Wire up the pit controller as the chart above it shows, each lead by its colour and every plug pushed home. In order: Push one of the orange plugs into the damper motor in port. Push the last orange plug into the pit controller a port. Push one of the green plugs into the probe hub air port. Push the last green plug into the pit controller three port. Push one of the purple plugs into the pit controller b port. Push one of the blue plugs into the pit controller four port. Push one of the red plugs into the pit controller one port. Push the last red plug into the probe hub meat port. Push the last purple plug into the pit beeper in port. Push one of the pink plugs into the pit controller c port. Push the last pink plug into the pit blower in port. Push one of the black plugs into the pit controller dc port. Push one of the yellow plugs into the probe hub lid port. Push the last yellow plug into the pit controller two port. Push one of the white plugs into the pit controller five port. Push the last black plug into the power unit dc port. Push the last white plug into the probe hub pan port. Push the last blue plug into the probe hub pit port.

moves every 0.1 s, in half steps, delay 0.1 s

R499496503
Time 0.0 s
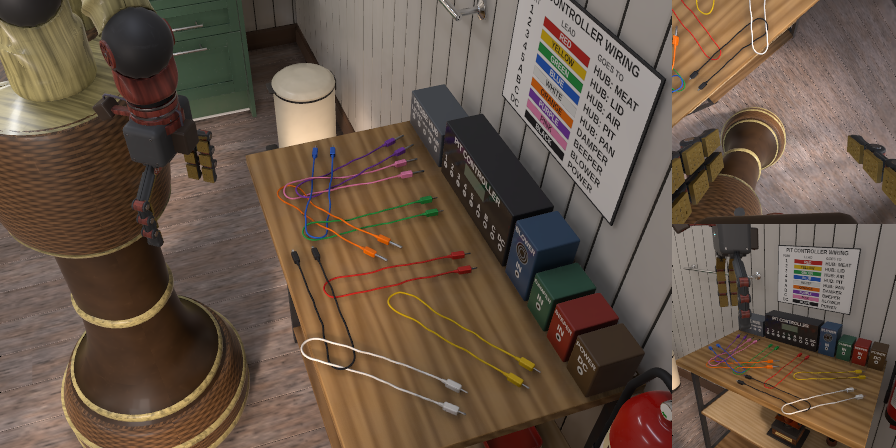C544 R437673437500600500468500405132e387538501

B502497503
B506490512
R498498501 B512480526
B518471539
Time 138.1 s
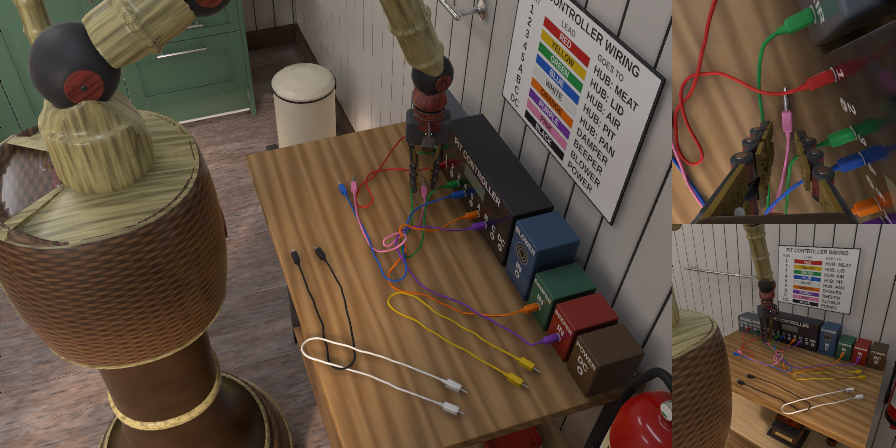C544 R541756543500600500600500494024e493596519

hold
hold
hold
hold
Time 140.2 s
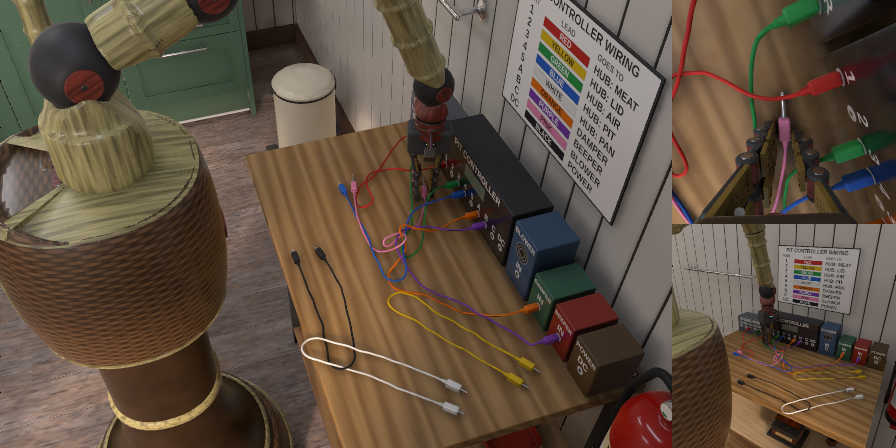C544 R542763543500600500600500496017e495602519

hold
hold
hold
hold
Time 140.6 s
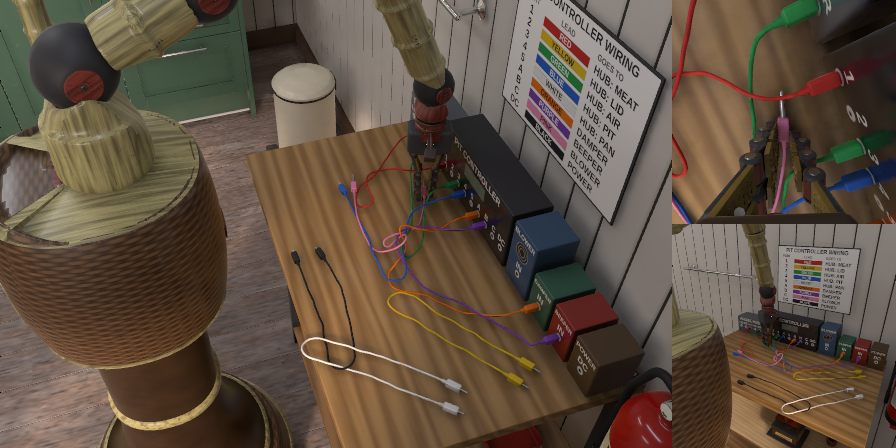C544 R542763543500600500600500496012e495602519

hold
hold
hold
R498474496
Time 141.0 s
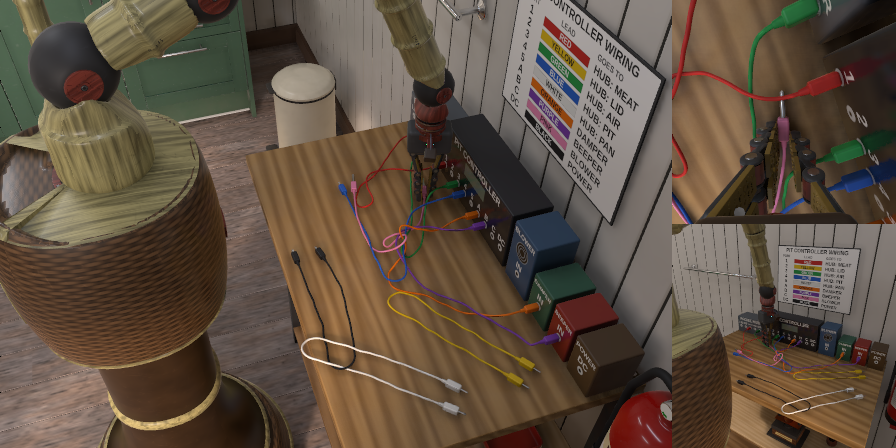C544 R542763543500600500600500496011e495602519

R499450494500502500500
R502420477500520500500
R500412453498542501500
R503426423500562500500
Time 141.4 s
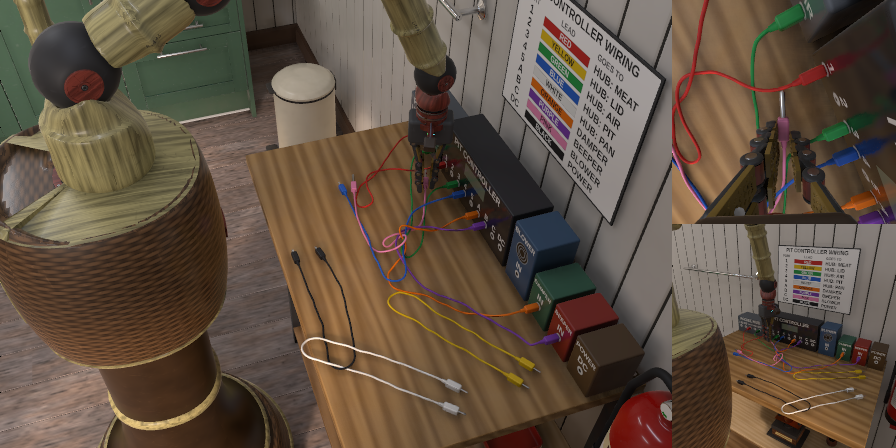C544 R543752541501600500599500487011e493595517

R504456401501574502500
R504482392501582502500
R507492393498584501500
R507498393498582501500
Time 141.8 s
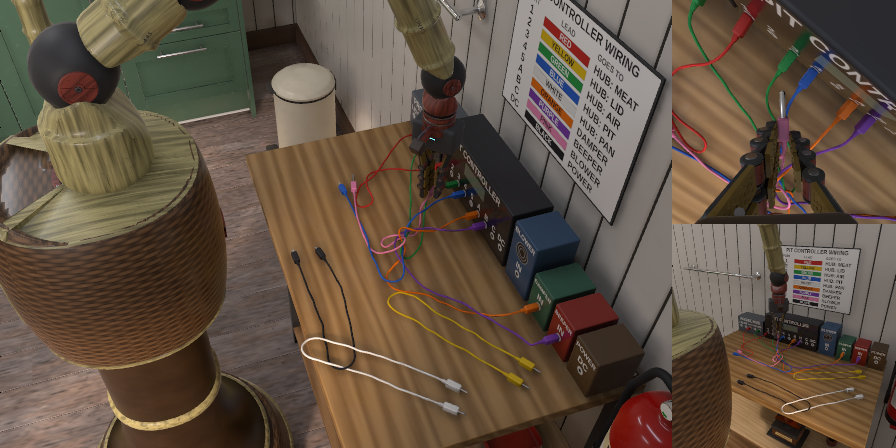C544 R544744522500600501580500439011e493585505

R508502390498580501500
R521510395500570500500
R536522408498556501500
R549536444498532501500
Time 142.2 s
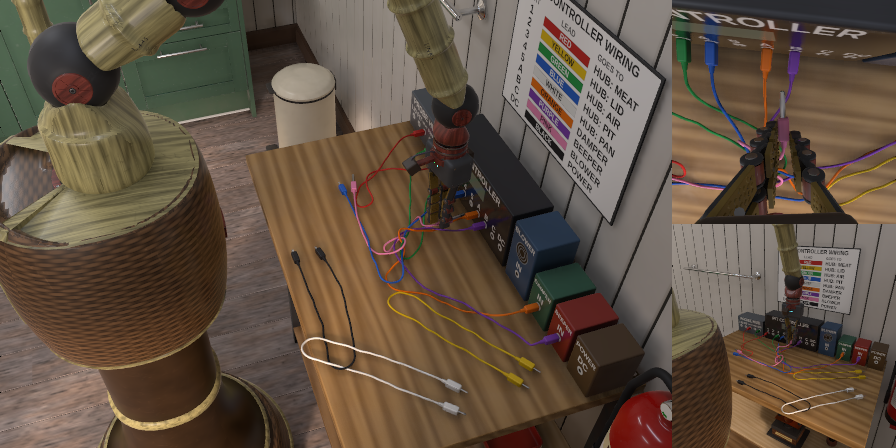C544 R547746501500600501539501408011e496584492

R551540481497512499500
R539532504
R526518508
R511504504
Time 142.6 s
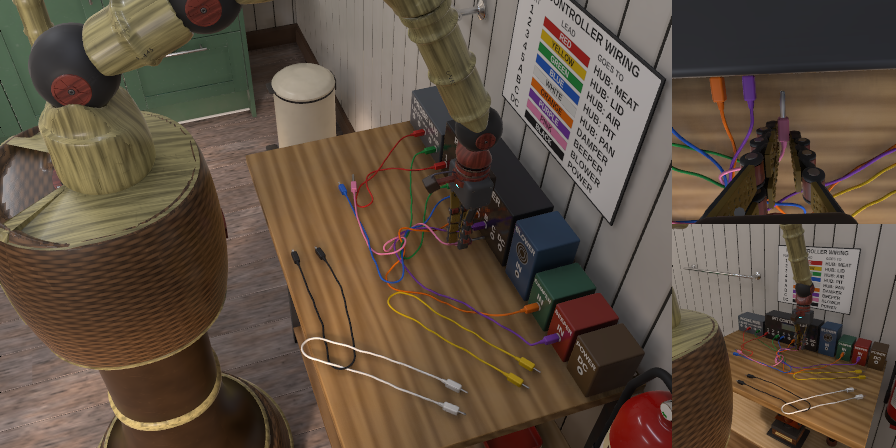C544 R556754497499600500529500404011e502594488

hold
R497496499
hold
hold
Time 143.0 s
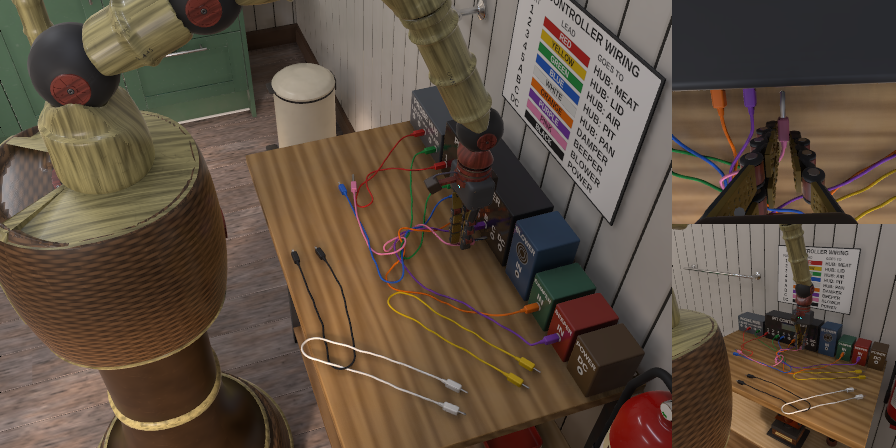C544 R557754497500600500530500405011e502596488

hold
hold
R496496502
hold
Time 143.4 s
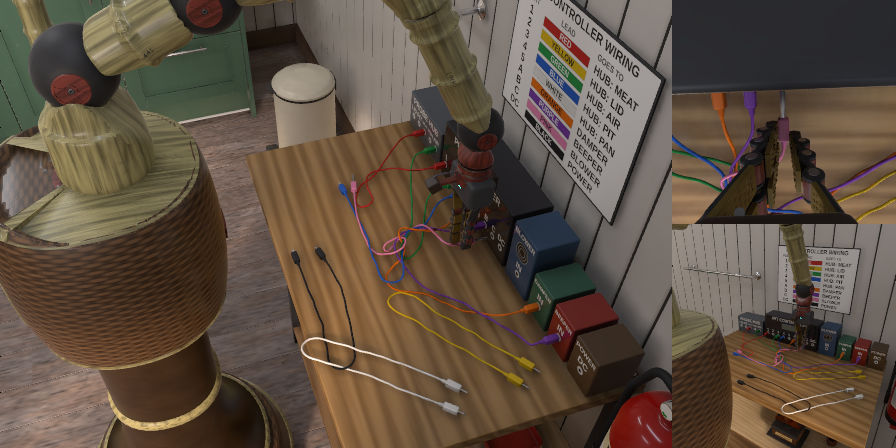C544 R558754497500600500530500405011e502596488

hold
hold
R502498499
R506498499
R509496500
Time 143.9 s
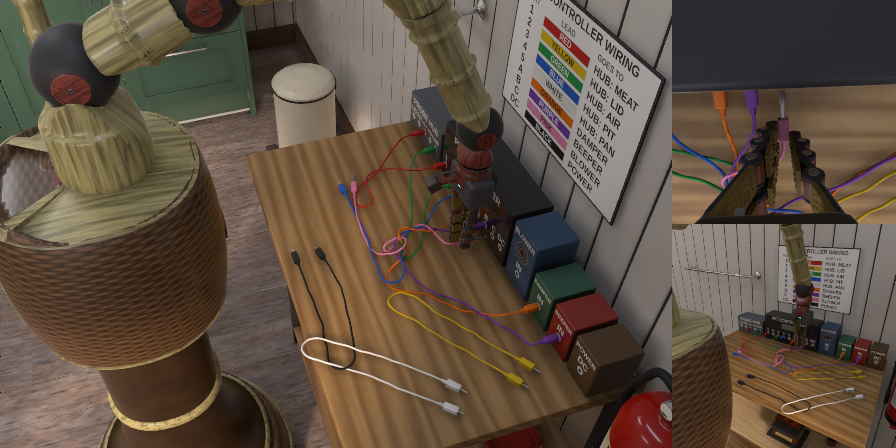C544 R557754498500600500530500405011e502596488

R511496499500498500500
R512496501
R510496502
R510496502
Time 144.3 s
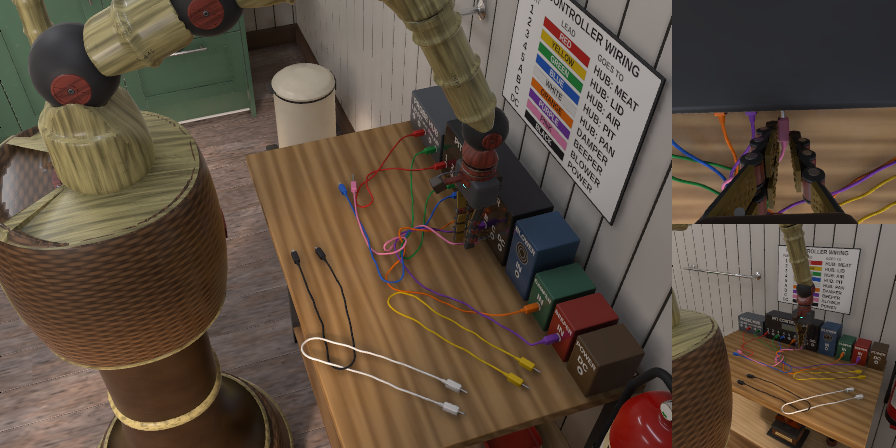C544 R560754498499600500531500405011e503597488

R510498502
R512498503501500497500
R512498503
R510498502
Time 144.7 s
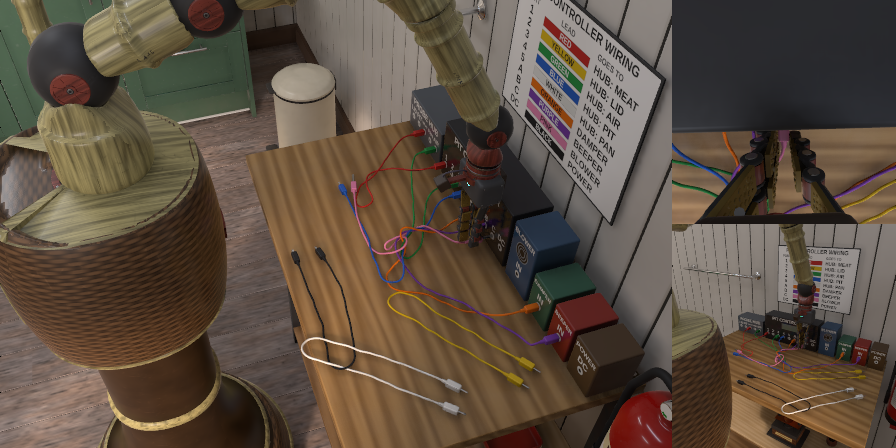C544 R562754499500600500531500405011e503599489

R512498503
R512498503
R512498503
R512498503
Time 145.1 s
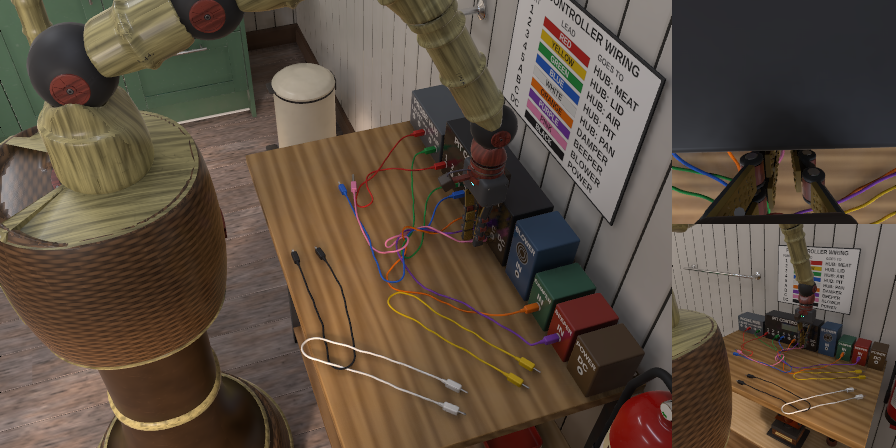C544 R564754499500600500531500405011e503600489

R515498504
R520498504
R522496505
R525496506
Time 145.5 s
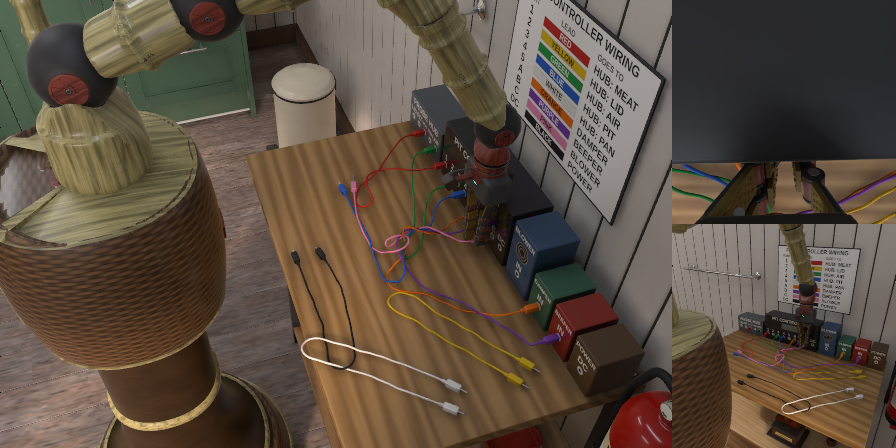C544 R565754500499600500531500405011e504601489

R525496506
R525496506
R525496506
R499496498499500498500
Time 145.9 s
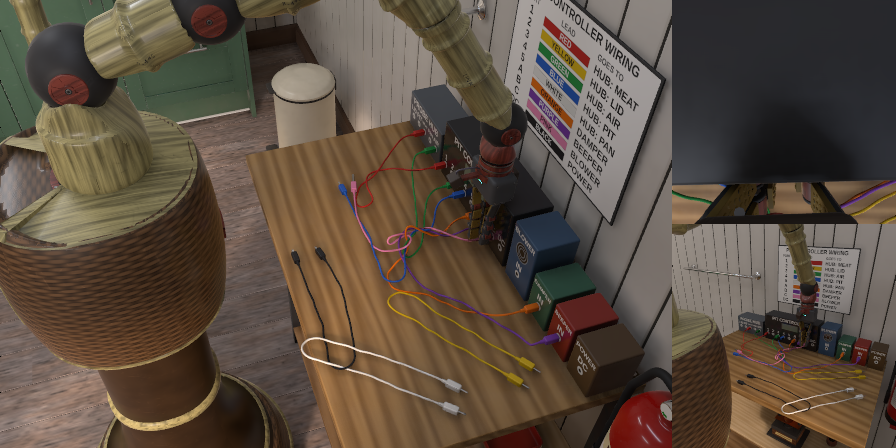C544 R567754500498600500531500405011e504603489

R499496498500500496500
hold
R499496498
hold
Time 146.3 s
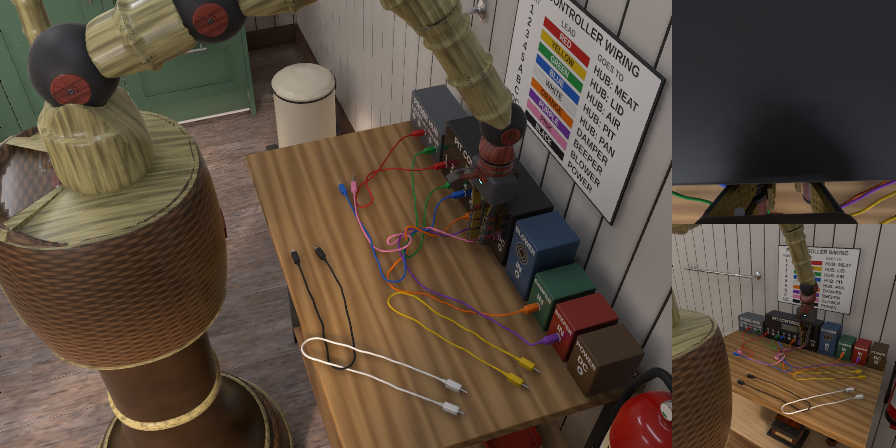C544 R567754500499600499531500405011e504602489

hold
R496496497501500497500
R494496496
hold
hold
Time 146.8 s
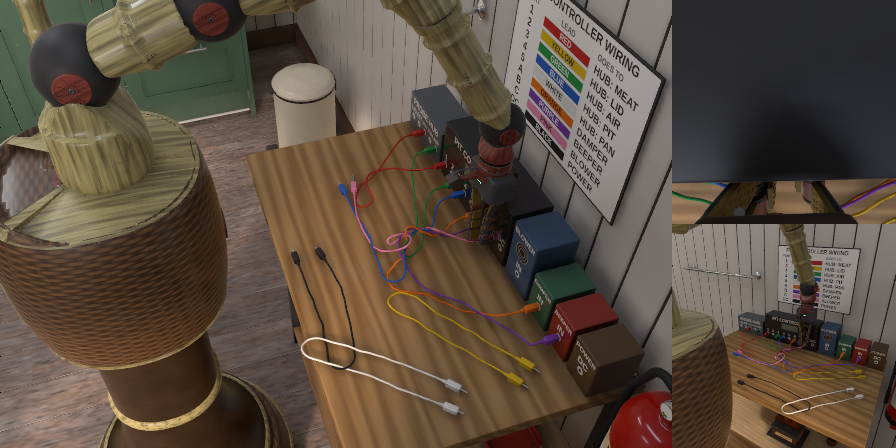C544 R567754500500600500531500405011e504601489

hold
R497496499
hold
hold
hold
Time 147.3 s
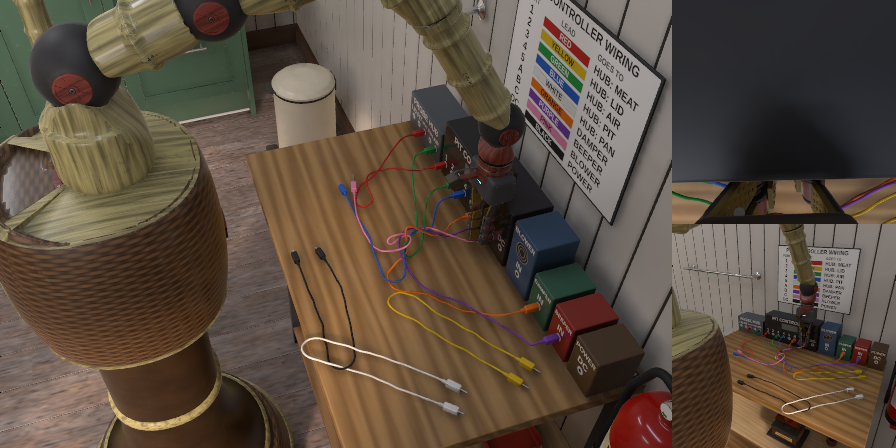C544 R567754500500600500531500405011e504601489

R496496497500500500515
R496496497500500500510
hold
hold
hold
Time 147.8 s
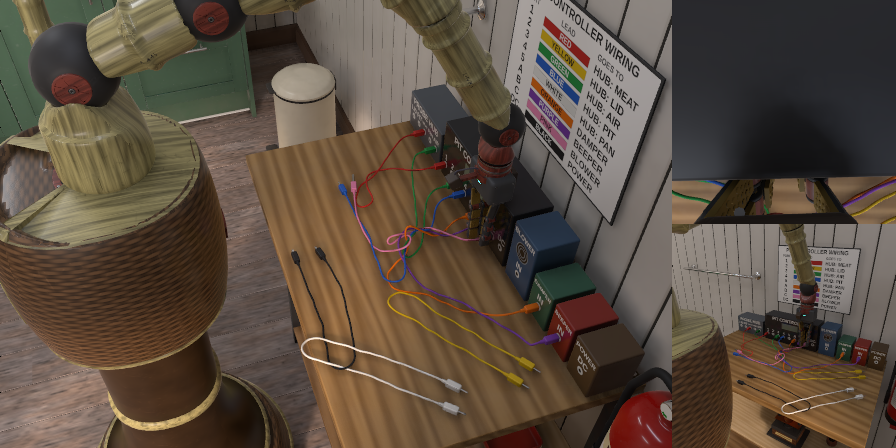C544 R567754500499600500531500405019e504601489

hold
R496490500
R486472498
R469456506
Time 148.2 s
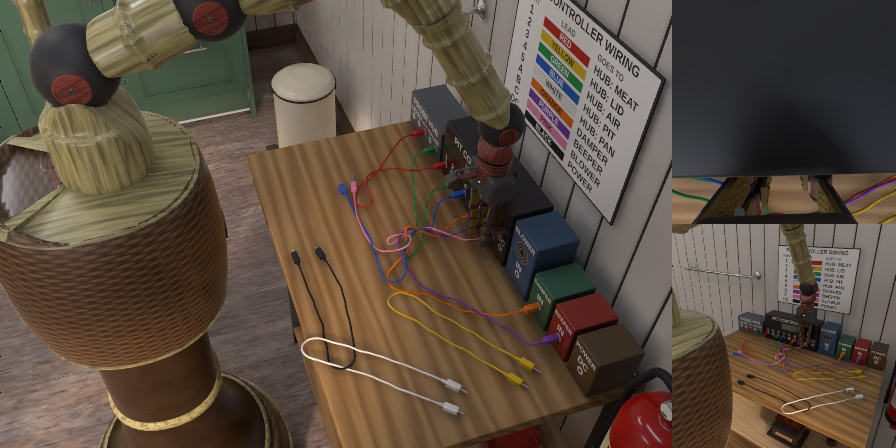C544 R567754500500600500531500405021e504601489

R446448526502496499500
R425456553500488500500
R412472575500474500500
R407488588498458501500
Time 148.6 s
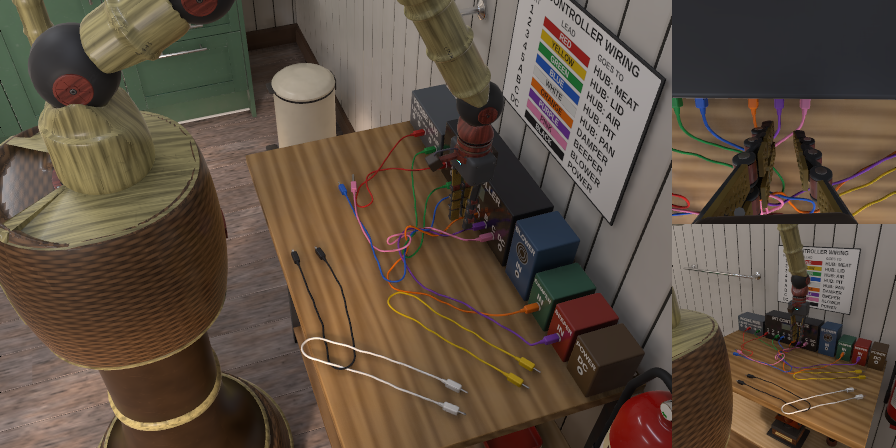C544 R556745507501600500536500407021e499589492

R406496591499446503500
R408498590501438502500
R407498588501432502500
R406496587501428502500
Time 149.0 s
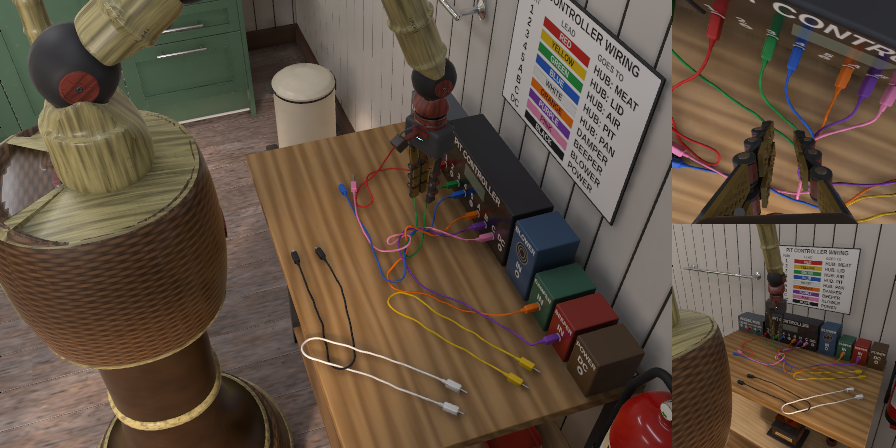C544 R537745525500600499568499427021e491583505

R407496588501428502500
R407498588503430501500
R409498587503434501500
R411502584501442502500
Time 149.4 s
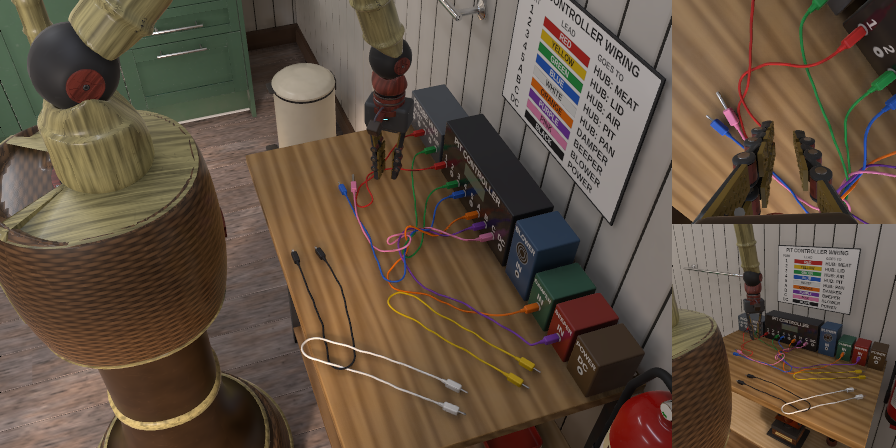C544 R518745543501600500595499468021e482580520

R419512576501452502500
R432524563501464502500
R455540541503478501500
R477544522503490501500
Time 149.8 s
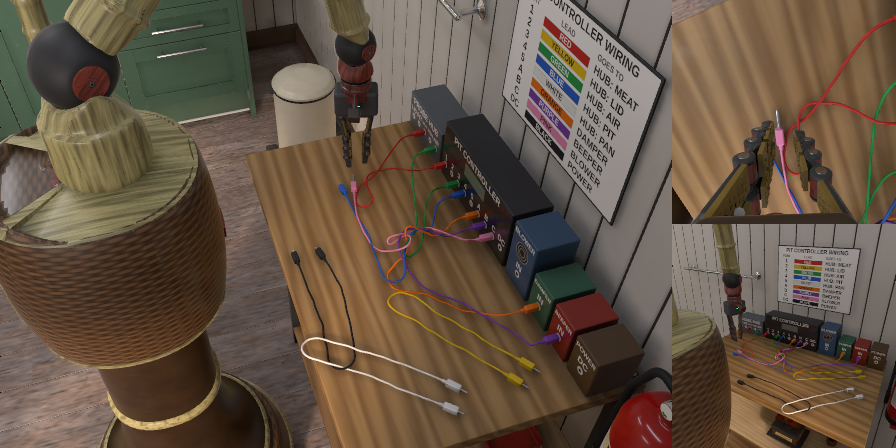C544 R503748558500600499600500499021e474581532

R491538504
R497524499
hold
R499500498
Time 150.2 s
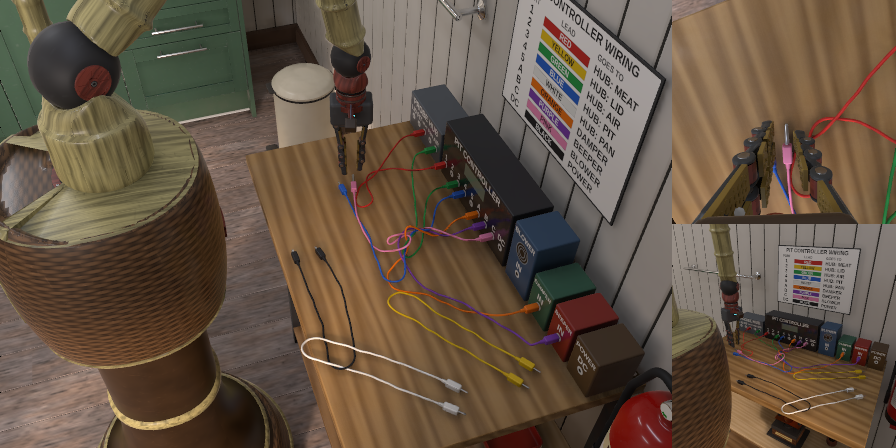C544 R501756560500600500600500502021e475587537

hold
hold
R499496498500500500496
hold
R498498496
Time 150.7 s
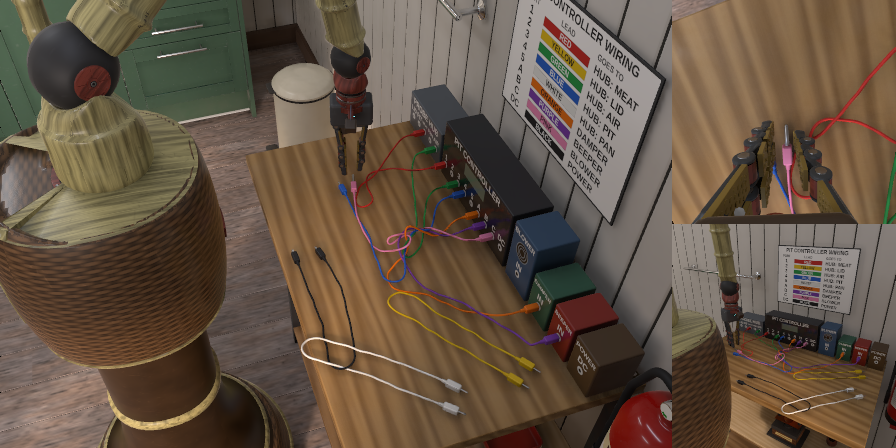C544 R501756560500600500600500502021e475588537

R498504496
R500508496
R500510496500498500500
R500508496
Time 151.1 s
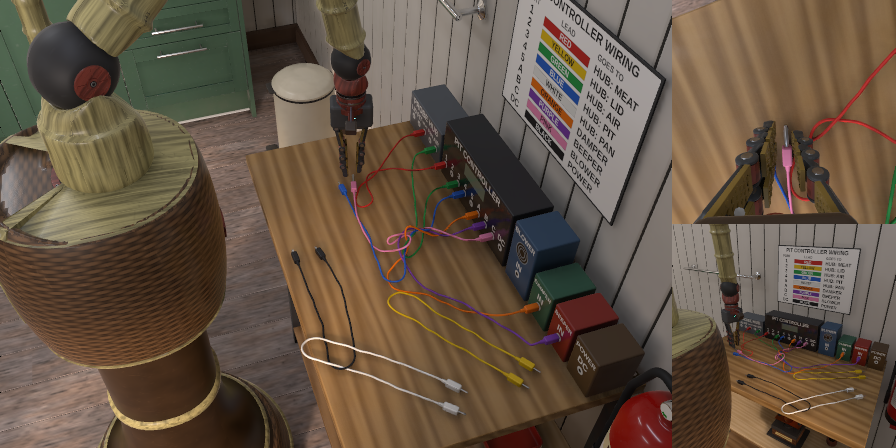C544 R502757560500600500600500502017e475589537

R498508496
R499508498
R499508498
R499508498
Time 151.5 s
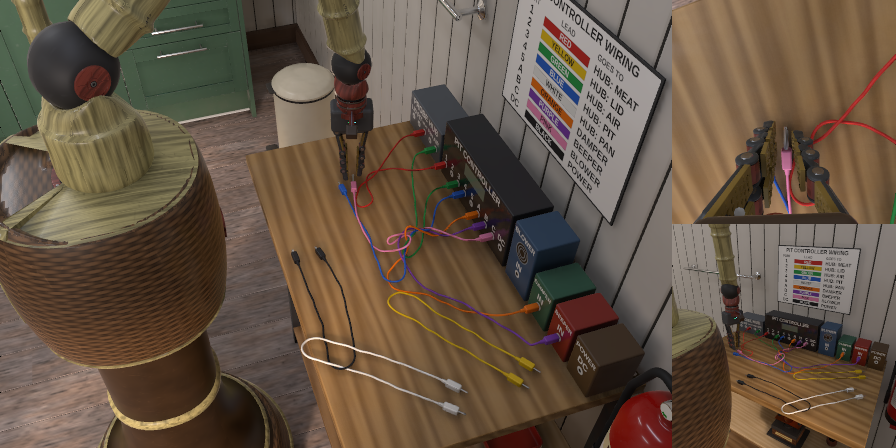C544 R502760559500600500600500502017e476591537

R499508498
R498510496
R498504492
R498500487
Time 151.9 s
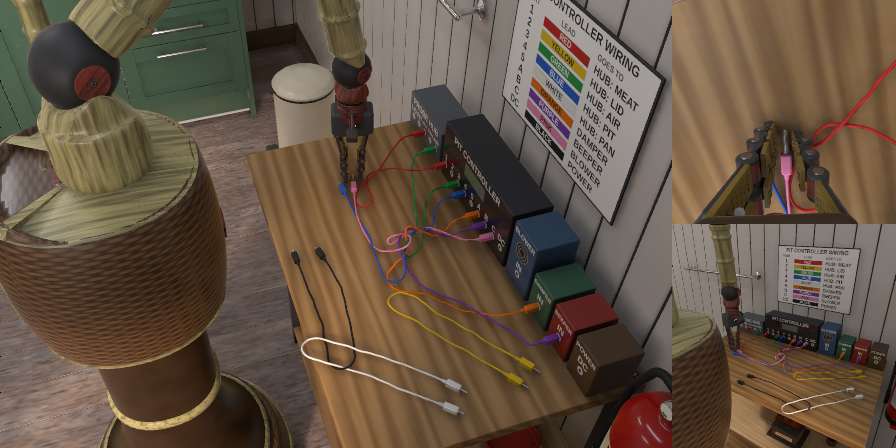C544 R502762559500600500600500502017e477593538

R500496487
R499496485
R499496485
R499496485
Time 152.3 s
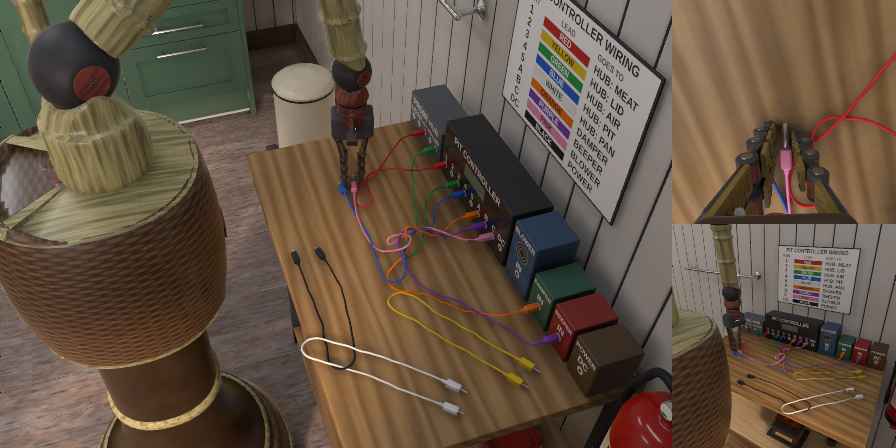C544 R502762557500600500600500502017e477593537

R500496487
R498496487
R498496486
R498498486
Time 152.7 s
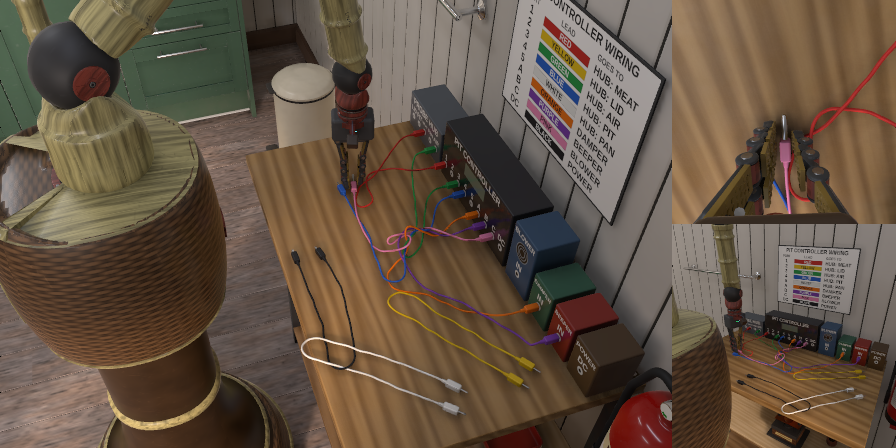C544 R502762555500600500600500502017e478593535

R499496485
R499496485
R499496485
R498498486
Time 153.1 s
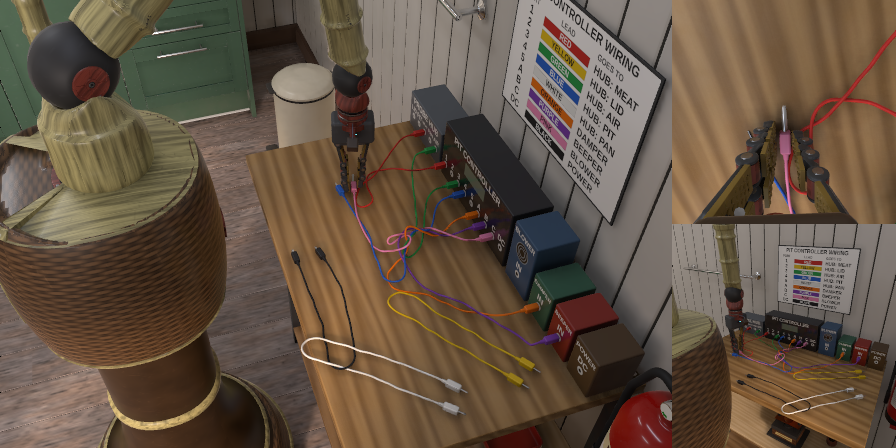C544 R502762552500600500600500502017e479592534

R498498486
R499498485
R499496485
R499496485
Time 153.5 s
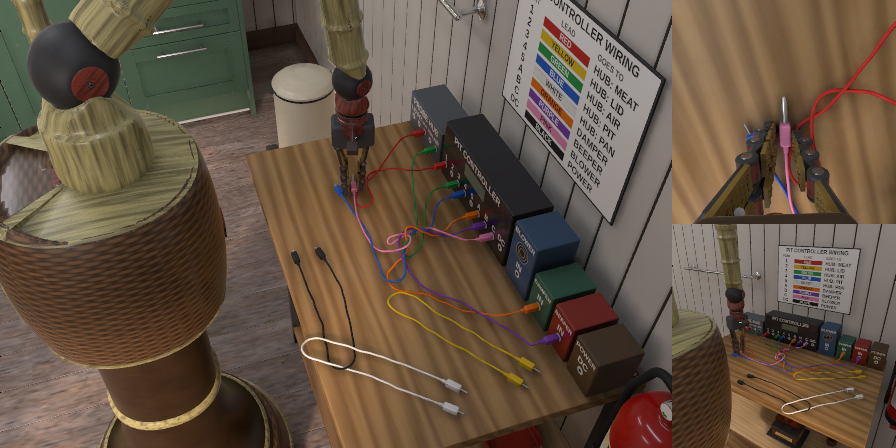C544 R502763549500600500600500502017e480592533

R499496489
R499498494
hold
hold
hold
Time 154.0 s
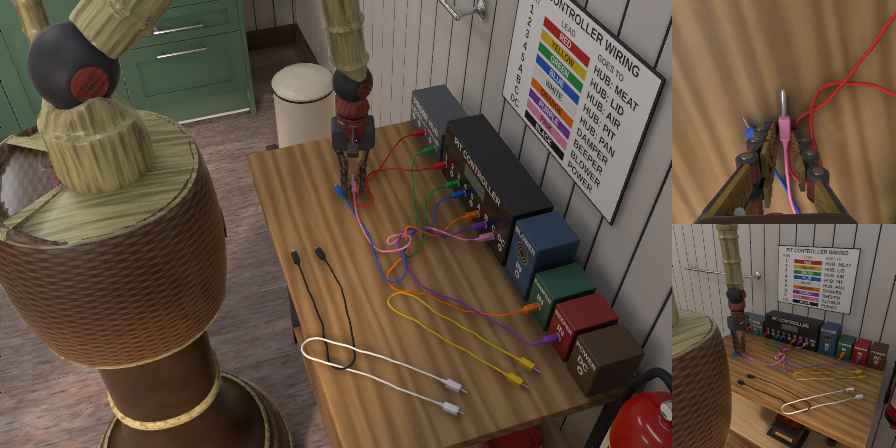C544 R502763548500600500600500502017e480592532

hold
R499496498500500500482
hold
hold
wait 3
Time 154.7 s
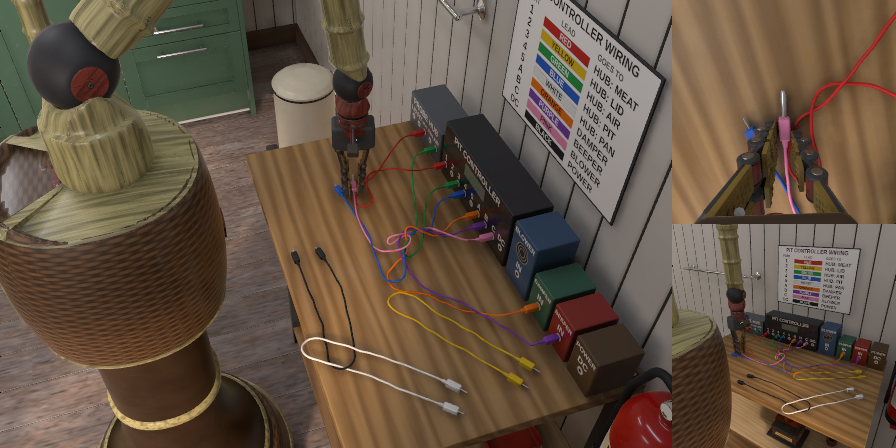C544 R502763548500600500600500502013e480592532

hold
hold
hold
hold
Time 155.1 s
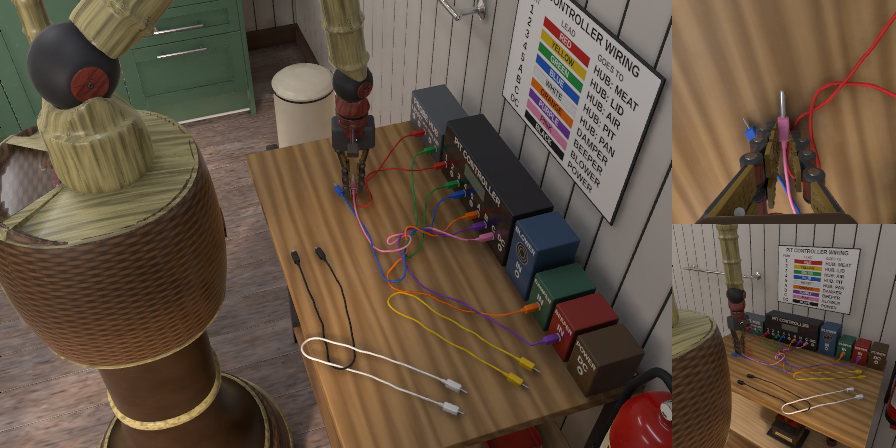C544 R502763548500600500600500502011e480592532

R498492496
R498474496
R498450496
R494418487502508499500
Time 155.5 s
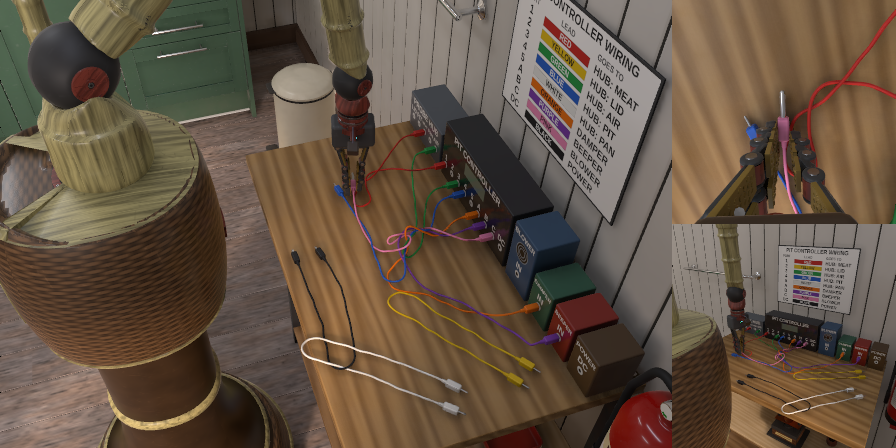C544 R502760548500600500600500502011e480591531

R486398471500514500500
R473396442500522500500
R465412412498528501500
R471436388499536503500
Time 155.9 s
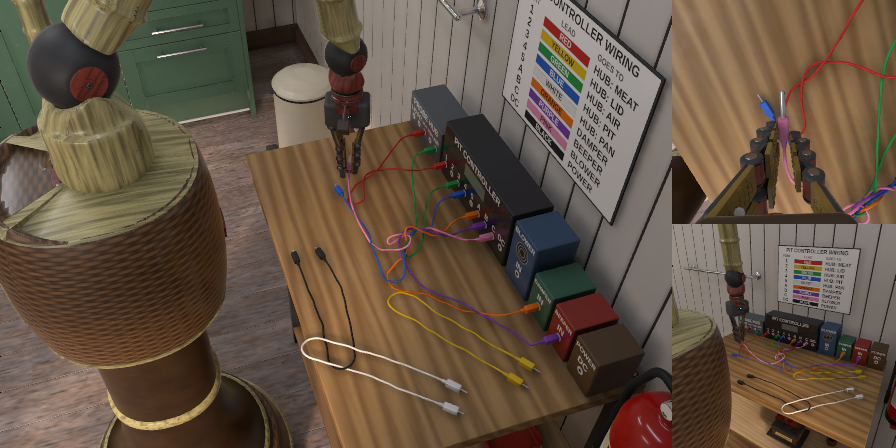C544 R499741541501600500600499492011e474574524

R488458373499540503500
R508480368499544503500
R526492368498546501500
R537500368498548501500
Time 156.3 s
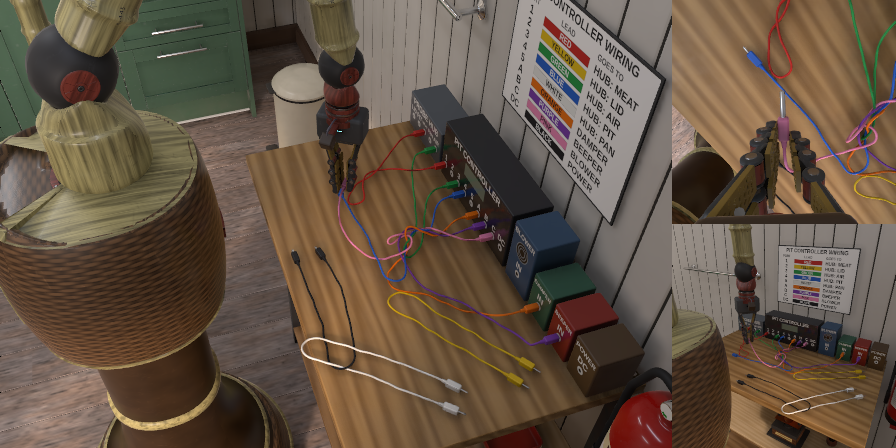C544 R498734516500600501593500464011e474564507

R544504369497548499500
R552506371497550499500
R560508379497550499500
R580512394499548498500
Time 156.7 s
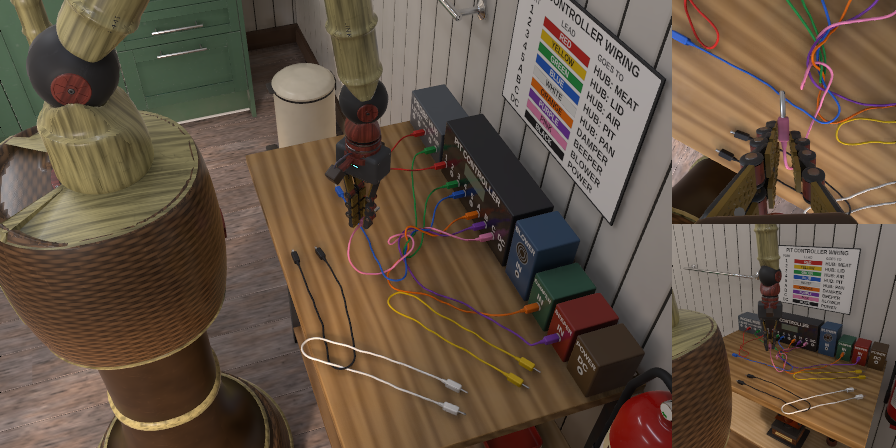C544 R507735491500600501576501435011e481564488

R597516410497546499500
R616520432497544499500
R624524448497542499500
R628526462499538498500
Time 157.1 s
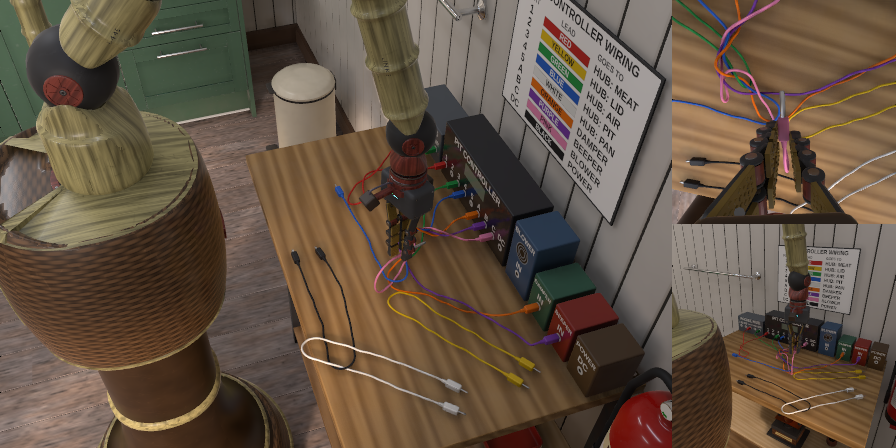C544 R528739475499600500553501415011e488571474

R625528470499534498500
R617534480499528498500
R604538491498520496500
R583542503498512496500
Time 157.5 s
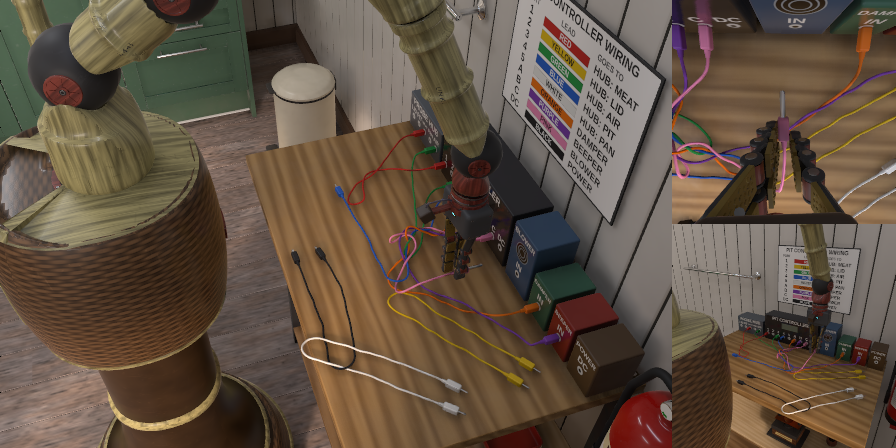C544 R552746469498600500533501405011e497585470

R564538509
R541530512
R525518510
R512506506
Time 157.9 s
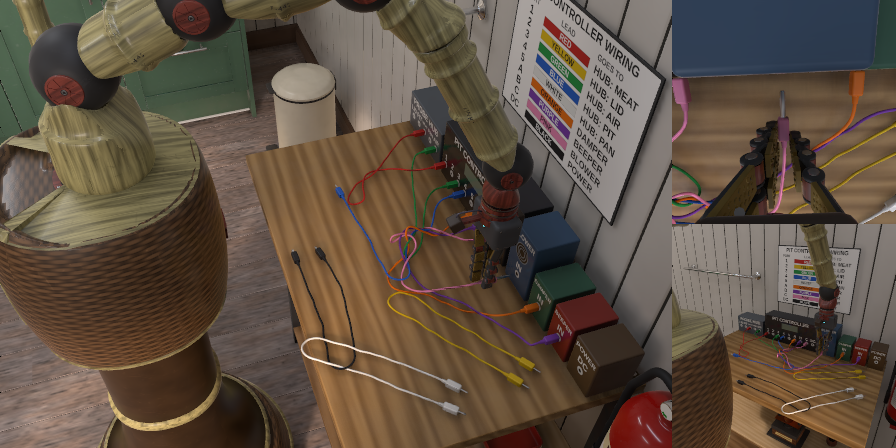C544 R565753470499600500529500404011e503598470

R504500503
hold
hold
hold
hold
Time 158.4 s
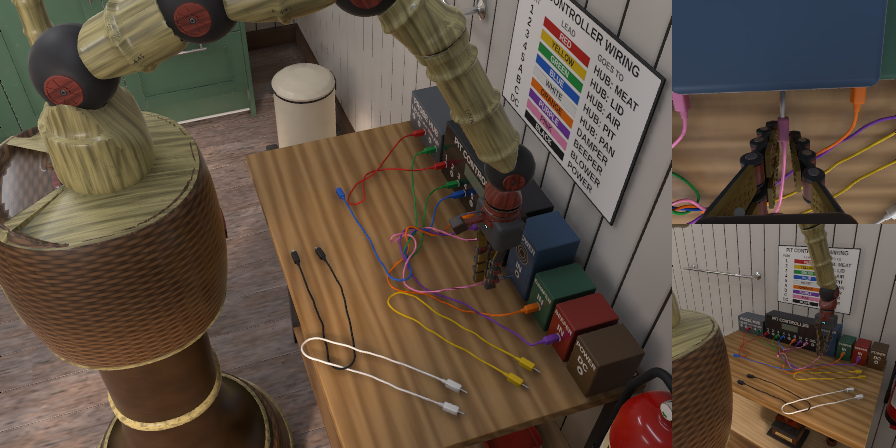C544 R566754471500600500529500404011e504600471

R497496504
hold
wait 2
R500496500
R504496503500498500500
